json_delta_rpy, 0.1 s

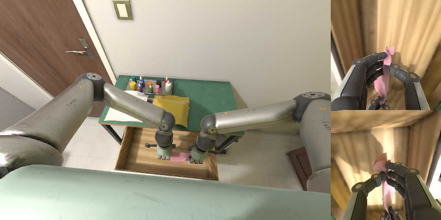R 313 -141 770, -1 0 -100, -100 1 1, 2, tips 0 -8 143, 23 8 145, 0 12 147, -23 8 145. L 318 25 769, 0 -1 -100, 100 -1 0, 1, tips 0 8 143, 23 -7 145, 0 -11 146, -23 -8 146. Base. Head 5 56. Camera 126 5 1491, 55 5 -83, 9 -100 0

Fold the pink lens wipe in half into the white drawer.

{"right": {"grip": 0.00}, "left": {"grip": 0.00}}
